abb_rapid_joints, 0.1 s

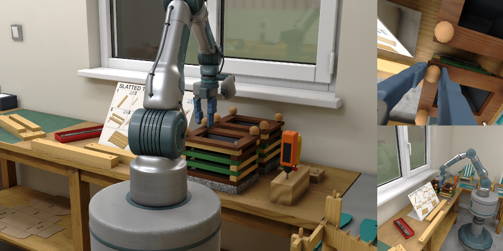R joints 3 29 100 0 52 -161, 577 -29 185, -1 0 -100, -36 -93 1, 29. Torso joints 133. Base. Camera -1107 -351 647, 94 22 -27, 23 -97 0
MoveAbsJ [2.9,28.6,99.7,-0.4,52.2,-161.4], vmax, fine, tool0;
g_MoveTo 29.3;
Set_torso [133.0];
Set_base [0.0,0.0,0.0];

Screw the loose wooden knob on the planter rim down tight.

MoveAbsJ [2.7,27.9,100.7,0.0,51.5,-143.8], vmax, fine, tool0;
g_MoveTo 19.4;
Set_base [0.0,-0.1,0.0];
